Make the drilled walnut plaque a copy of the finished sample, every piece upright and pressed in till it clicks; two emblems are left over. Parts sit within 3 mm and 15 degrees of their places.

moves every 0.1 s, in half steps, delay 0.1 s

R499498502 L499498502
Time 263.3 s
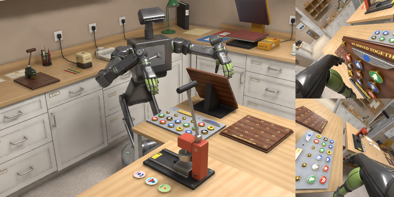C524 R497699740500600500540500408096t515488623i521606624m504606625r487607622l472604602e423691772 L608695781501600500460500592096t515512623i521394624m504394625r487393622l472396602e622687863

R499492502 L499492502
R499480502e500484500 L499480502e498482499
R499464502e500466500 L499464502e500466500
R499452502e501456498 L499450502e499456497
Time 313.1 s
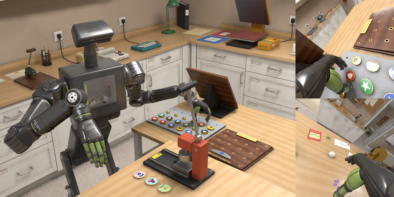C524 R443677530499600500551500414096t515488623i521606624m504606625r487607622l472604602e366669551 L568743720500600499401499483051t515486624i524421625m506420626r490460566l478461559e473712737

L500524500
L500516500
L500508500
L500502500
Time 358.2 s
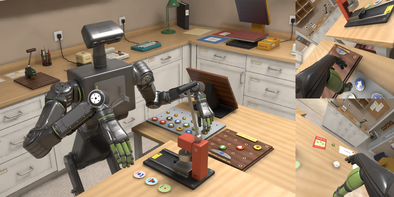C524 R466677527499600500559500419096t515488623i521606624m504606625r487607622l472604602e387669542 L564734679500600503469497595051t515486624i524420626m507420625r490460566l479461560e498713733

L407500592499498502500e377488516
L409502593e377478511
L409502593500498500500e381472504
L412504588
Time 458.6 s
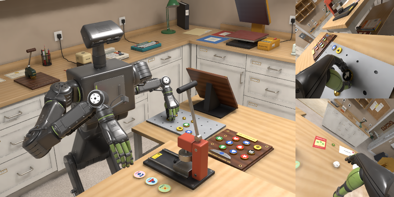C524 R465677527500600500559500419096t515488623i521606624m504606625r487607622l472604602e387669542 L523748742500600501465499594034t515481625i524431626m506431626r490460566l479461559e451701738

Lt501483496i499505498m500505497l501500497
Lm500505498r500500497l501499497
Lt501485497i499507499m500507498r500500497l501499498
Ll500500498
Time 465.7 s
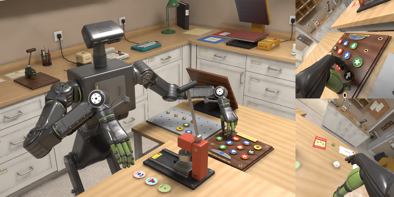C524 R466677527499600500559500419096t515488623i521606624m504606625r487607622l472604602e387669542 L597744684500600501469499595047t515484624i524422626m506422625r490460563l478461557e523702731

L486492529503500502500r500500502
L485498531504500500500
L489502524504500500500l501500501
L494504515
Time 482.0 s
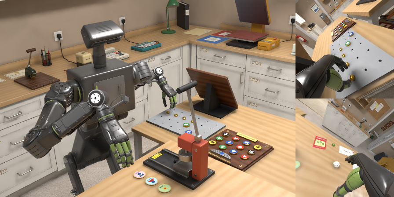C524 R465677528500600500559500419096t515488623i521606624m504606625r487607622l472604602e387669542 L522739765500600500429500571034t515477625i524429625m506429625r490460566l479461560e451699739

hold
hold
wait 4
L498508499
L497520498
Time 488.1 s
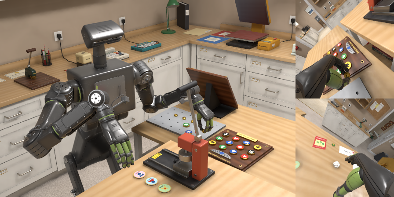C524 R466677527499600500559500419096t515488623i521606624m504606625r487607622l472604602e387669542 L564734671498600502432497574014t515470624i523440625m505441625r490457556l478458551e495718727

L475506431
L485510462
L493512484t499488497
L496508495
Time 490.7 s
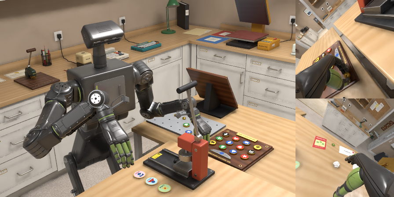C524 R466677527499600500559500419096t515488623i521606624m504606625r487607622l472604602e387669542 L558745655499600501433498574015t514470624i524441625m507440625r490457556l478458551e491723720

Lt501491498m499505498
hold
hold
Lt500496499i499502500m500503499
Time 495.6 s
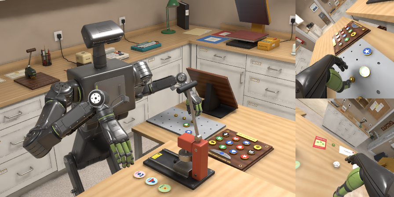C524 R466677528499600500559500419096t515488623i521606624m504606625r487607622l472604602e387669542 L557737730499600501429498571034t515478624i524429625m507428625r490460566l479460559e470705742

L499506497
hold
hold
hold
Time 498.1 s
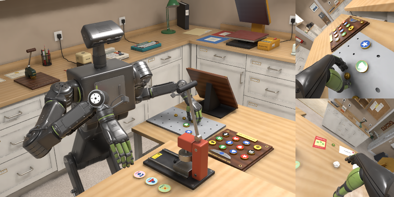C524 R465677527500600500559500419096t515488623i521606624m504606625r487607622l472604602e387669542 L557748730499600501429499571034t515478624i524429625m507429625r490460566l479460559e470708739

L499502502t500496500i500504500m500504500
hold
Lt500496500i500505500m500504500
Lt500496500i500505500m500504500
Lt500496500i500506500m500504500
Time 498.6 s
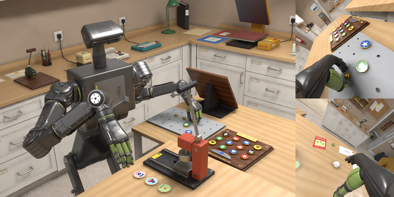C524 R465677527500600500559500419096t515488623i521606624m504606625r487607622l472604602e387669542 L557748730499600501429499571027t515475624i524432626m507433625r490460566l479460559e470708739

Lt500496500i500506500m500504500
Lt500501500i500507499m500504500
Li500507500m500504501
Li500506500m500505501
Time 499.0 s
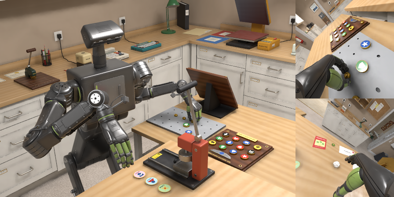C524 R465677527500600500559500419096t515488623i521606624m504606625r487607622l472604602e387669542 L557748731499600501429499571020t515473624i524438625m507438625r490460566l479460559e470708739

Li500505500m500505500
Lt501494499i499503499m500502499
L497502501t501488498i499504498m499503498r500500498l500500498
L497492501t501484496i498506497m499505497r500500497
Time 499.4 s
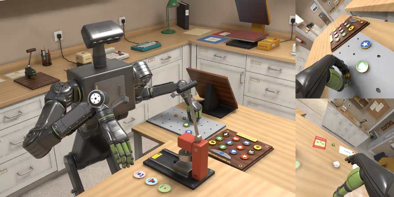C524 R465677527499600500559500419096t515488623i521606624m504606625r487607622l472604602e387669542 L557748730499600501429499571016t515473624i524442626m507442625r490460566l479460559e470708739

L497478501l500500497
L500462500t501487497i499508498m500506498r500500497
L506454494i499508498m500506497r500500497l501500498
L526450478l501499498
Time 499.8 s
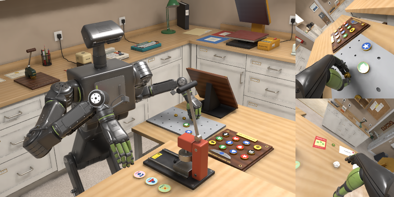C524 R466677528499600500559500419096t515488623i521606624m504606625r487607622l472604602e387669542 L557743730499600501429499571014t515471624i524442625m506442625r491460562l479460556e470707740

L551450462500502500500r500500497l500499498
L578464443500504500500
L596478427m500505498r499499497l500500498
L603488422500504500500
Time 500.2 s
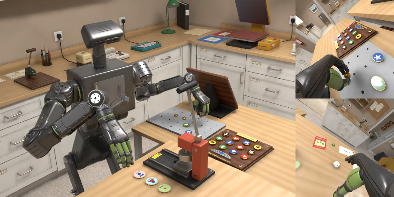C524 R465677528500600500559500419096t515488623i521606624m504606625r487607622l472604602e387669542 L571734721499600501430499572014t515472624i524442626m506443625r491460559l479459554e482705743

L602494424500504500500l500499498
L597498426
L589500431501502498500r500499499
L573502443
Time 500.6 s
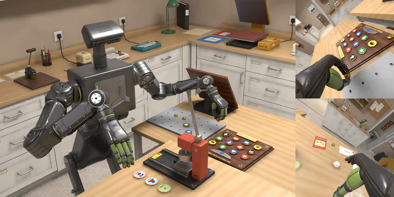C524 R466677527499600500559500419096t515488623i521606624m504606625r487607622l472604602e387669542 L593734704498600501432498573014t515471624i524442626m507442625r490459557l478459552e506703740

L556504458499502497500
L533508475r500499499l500500499
L514510487
L502506497
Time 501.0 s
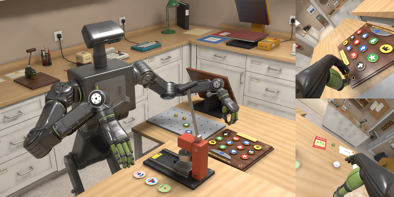C524 R466677527499600500559500419096t515488623i521606624m504606625r487607622l472604602e387669542 L604736696499600502433498574014t515471624i524442626m507442625r490458556l478458551e519701735

hold
hold
hold
hold
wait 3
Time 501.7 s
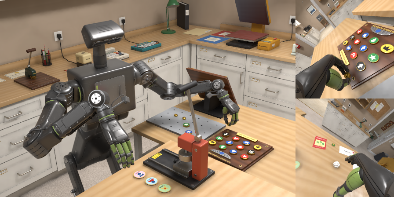C524 R466677527499600500559500419096t515488623i521606624m504606625r487607622l472604602e387669542 L604737696499600501433498574014t515471624i524442626m507442625r490457556l478458551e520701735

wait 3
L494510503t500487496
L493524505
L493530505
L496526503
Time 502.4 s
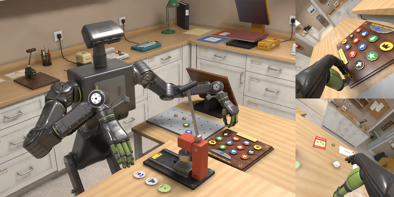C524 R466677527499600500559500419096t515488623i521606624m504606625r487607622l472604602e387669542 L603740697499600501433498574014t514471624i524442626m507442625r490457556l478458551e518702735

L497520501
L497516501
L496510500
L496506500
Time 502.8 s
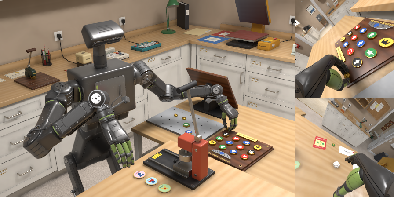C524 R466677527499600500559500419096t515488623i521606624m504606625r487607622l472604602e387669542 L603745697499600501433499574014t514471624i524442626m507442625r490457556l478458551e517704734

L497504501
hold
hold
hold
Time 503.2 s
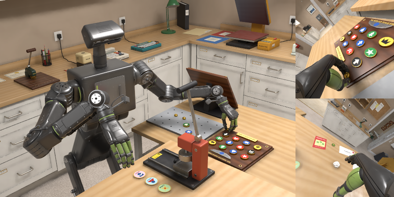C524 R466677527499600500559500419096t515488623i521606624m504606625r487607622l472604602e387669542 L603746697499600501433498574014t514471624i524442626m507442625r490457556l478458551e517704733

Lt501490498i499505498m499504499
Lt500497499i500502499m500501499
Lt500501500i500499500m500499500
Lt500503500i500497500m500497500
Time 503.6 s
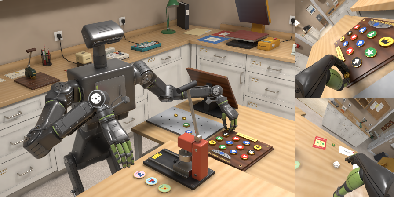C524 R466677527499600500559500419096t515488623i521606624m504606625r487607622l472604602e387669542 L603746697499600501433498574015t514472624i525442625m506441625r490457556l478458551e517704733

Lt500505500i500495500m500495500
Lt501507500i500488500m500489500r500500503l500501504
Lt501503500i499491500m500492500r500501503l500501503
Lt501499500r500502507l501502506
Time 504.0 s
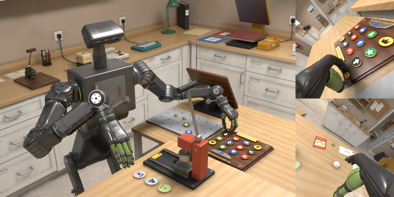C524 R466677527499600500559500419096t515488623i521606624m504606625r487607622l472604602e387669542 L603746697499600501433498574030t514478624i525433626m506433625r490458557l478459553e517704733

Lr500501504l501501503
L497486501l500500503
L496476500r500500502l500500502
L495474502i500501500l501501502
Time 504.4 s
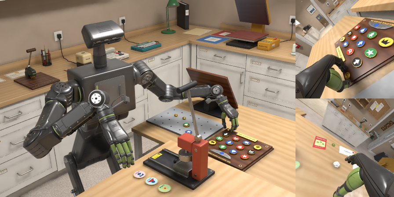C524 R466677527499600500559500419096t515488623i521606624m504606625r487607622l472604602e387669542 L603744697499600501433498574030t515476624i524430626m506430625r490459562l478460557e517704734

L492478507501500503500r500500502l501501502
L486486513503500504500r500500502
L483494518503500502500
L484500516503500502500
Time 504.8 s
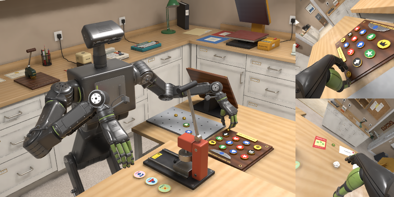C524 R466677527499600500559500419096t515488623i521606624m504606625r487607622l472604602e387669542 L602741698498600502433497574030t515476624i524431625m506430625r490459565l479461559e517702735

L487502511
L493506505
L496510503r500501501
L497514501
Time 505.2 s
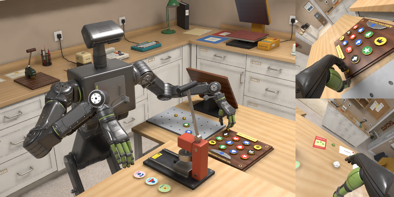C524 R466677527499600500559500419096t515488623i521606624m504606625r487607622l472604602e387669542 L599743701497600504433495574030t515476624i524431625m506430625r490459565l479461559e515703736

L498516499
L497520501
L495524502i500499500
Lm500497501
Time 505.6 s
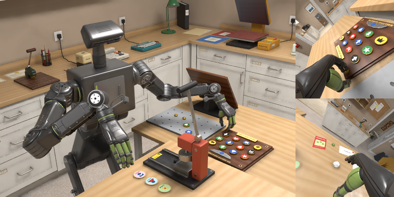C524 R465677527500600500559500419096t515488623i521606624m504606625r487607622l472604602e387669542 L600744700498600503433497574028t515476624i524432625m506433624r490460566l479461559e515703736

L495522504m501496502
Li500498501
Li500497501m501495502
L494518503t500502500i500495501m501492502
L494506503i499494502m501491503
L494490503i499494502m501491503
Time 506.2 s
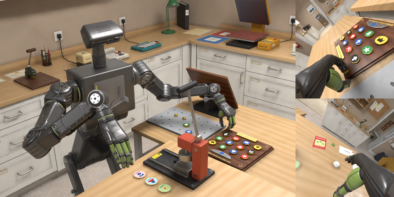C524 R465677527500600500559500419096t515488623i521606624m504606625r487607622l472604602e387669542 L600744700499600502433497574029t515476624i524431625m506433624r490460566l479461559e515704735

L495472502503500504500m501492502
L491458504
L467458523i501502499m500502499
L440464542500498500500m499505499
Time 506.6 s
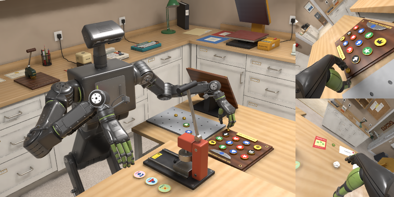C524 R466677527499600500559500419096t515488623i521606624m504606625r487607622l472604602e387669542 L599739701497600504433495574038t515477624i523426626m507423627r490460566l479461559e515702737

L418474560498498499500i500502499
L408484570498498499500
L403492574498496499500
L403496574
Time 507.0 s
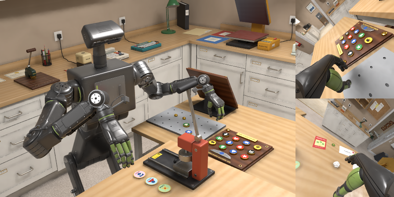C524 R466677527499600500559500419096t515488623i521606624m504606625r487607622l472604602e387669542 L583734713498600503432496573035t515478624i523428625m506428626r490460566l479461559e499703743

L402498573500498500500
L402500573498498499500
L408504570497498501500
L416506565499498502500e423496489
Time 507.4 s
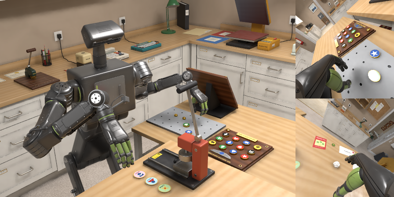C524 R466677527499600500559500419096t515488623i521606624m504606625r487607622l472604602e387669542 L562734729499600502430498571034t515478624i523428625m506428626r490460566l479461559e476703745

L429512554500498500500
L448516540
L472518521
L490516506
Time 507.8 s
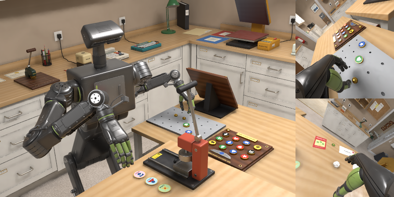C524 R465677528500600500559500419096t515488623i521606624m504606625r487607622l472604602e387669542 L546736741499600501429499571034t515478624i523428625m506428626r490460566l479461559e462702742

L498510499
L500504500
hold
hold
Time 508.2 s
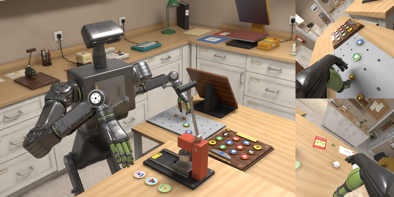C524 R466677528499600500559500419096t515488623i521606624m504606625r487607622l472604602e387669542 L545739742499600501429498571034t515478624i523428625m506428626r490460566l479461559e461703741

hold
hold
L501498498
L504498497
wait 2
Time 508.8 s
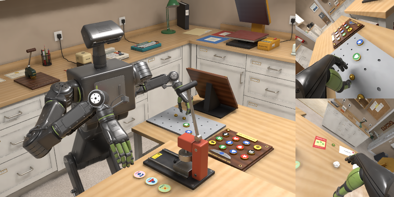C524 R466677528499600500559500419096t515488623i521606624m504606625r487607622l472604602e387669542 L545739742499600501429498571034t515478624i523428625m506428626r490460566l479461559e461703741

hold
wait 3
L498508499
L498520499
L498528499
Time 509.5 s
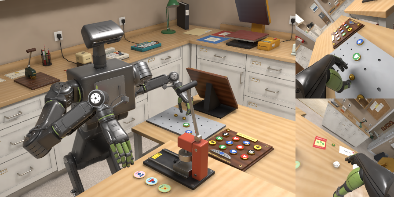C524 R465677528499600500559500419096t515488623i521606624m504606625r487607622l472604602e387669542 L545740742499600501429498571034t515478624i523428625m506428626r490460566l479461559e461703741

L498532499
L498530499
L501524498
L500516500
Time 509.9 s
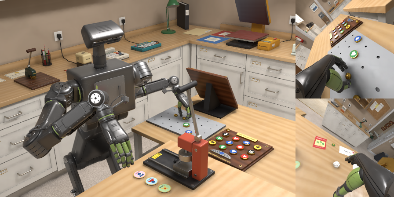C524 R466677528499600500559500419096t515488623i521606624m504606625r487607622l472604602e387669542 L545747742499600501429498571034t515478624i523428625m506428626r490460566l479461559e461705739

L500508500
hold
L498502499
hold
Li501500500m501500500
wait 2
L500504500498500499500
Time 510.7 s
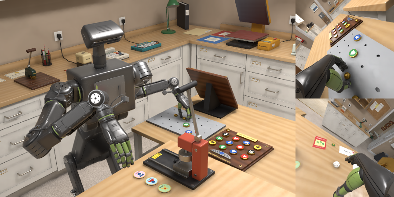C524 R465677527500600500559500419096t515488623i521606624m504606625r487607622l472604602e387669542 L545748742499600501429499571034t515478624i524428625m507429625r490460566l479461559e461706738

hold
hold
hold
Lt500496500i500504500m499505500
L498506499499500502500
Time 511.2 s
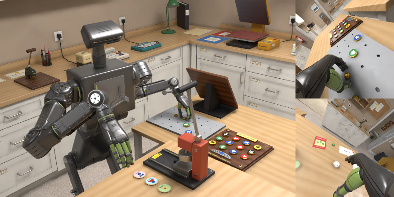C524 R465677527500600500559500419096t515488623i521606624m504606625r487607622l472604602e387669542 L545748742500600501429499571034t515478624i524428625m507429625r490460566l479461559e461706738

Li499505500m500505500
Lt501496500i500505500m500505500
L501504498500500500500t501495500m500505500
Li500505500m500505500
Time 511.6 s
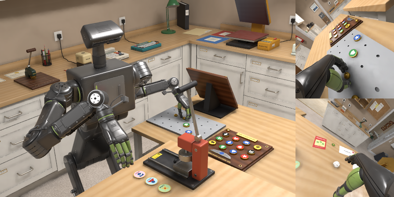C524 R465677527500600500559500419096t515488623i521606624m504606625r487607622l472604602e387669542 L545748742499600501429499571028t514477624i524432625m506434625r490460566l479461559e461706738

Lt501494500i500505500m500505500
Lt500494500i500505500m500505500
Lt500494500i500506500m500505500
Lt500498500i499506500m500500499
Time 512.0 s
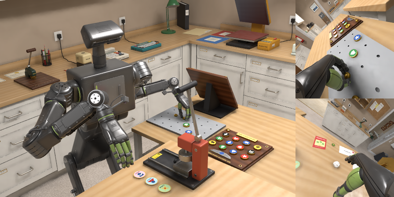C524 R465677527500600500559500419096t515488623i521606624m504606625r487607622l472604602e387669542 L545748742499600501429499571019t515473625i524438626m506441625r490460566l479461559e461706738

Lt501493498i499501499m500502498r500500499
L500504500t501488497i499502498m500504498r500500497l500499498
L500494500t502484496i499504498m500506498l501500497
L501480498t501486496r500500497l501500497
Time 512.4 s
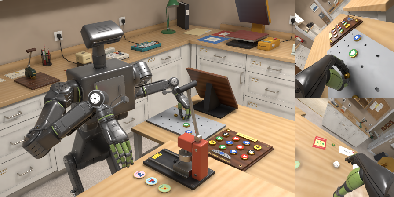C524 R465677527500600500559500419096t515488623i521606624m504606625r487607622l472604602e387669542 L545748742499600501429498571016t515472625i524441625m506441625r490460565l479461559e461706738

L502464497i499506498m499508497r500500497l501499497
L503454490i499507498r500500497l501500497
L511450467r500500497l500500498
L523454439m500507497r500500497l500500498
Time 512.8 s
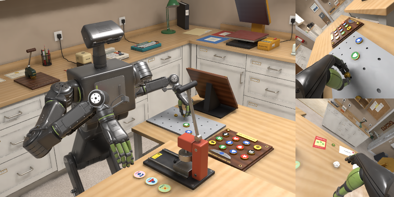C524 R466677528499600500559500419096t515488623i521606624m504606625r487607622l472604602e387669542 L546742741499600501429499570014t515470624i524441625m506442625r490460561l479460555e461704740

L536466410
L545476390500502500500e547522494
L548486382i499505498r500499498l500499498e559526489
L547492379499502502500e565528486
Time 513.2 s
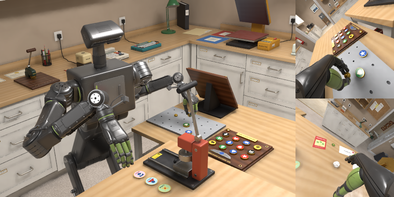C524 R465677528500600500559500419096t515488623i521606624m504606625r487607622l472604602e387669542 L553734723499600501429499571014t515471624i524441625m506442625r491460559l479460553e467706740

L546496381e573528481
L548496382r499499499l500499499
L548496382499502497500
L548498382
